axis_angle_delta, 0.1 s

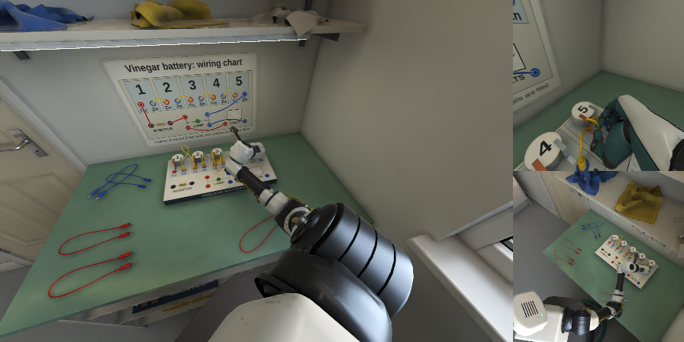R 494 -577 920, 53 -24 -82, -34 -94 6, 0, tips 18 36 107, 19 53 109, 7 44 66, -9 40 59, -21 39 54. Base. Head -50 45. Camera 51 -68 1483, 44 -54 -72, -77 -64 1

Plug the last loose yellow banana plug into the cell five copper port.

position: -0.1 0.1 -0.6; rotation: 0.42 0.89 -0.18 0.1; gripper: 0.1; thumb: 0.4 2.5 -1.8; index: 0.6 -2.3 -1.9; middle: 0.0 0.0 -0.2; ring: 0.0 0.1 -0.2; little: 0.0 0.1 -0.1
base: 0.0 0.0 0.0
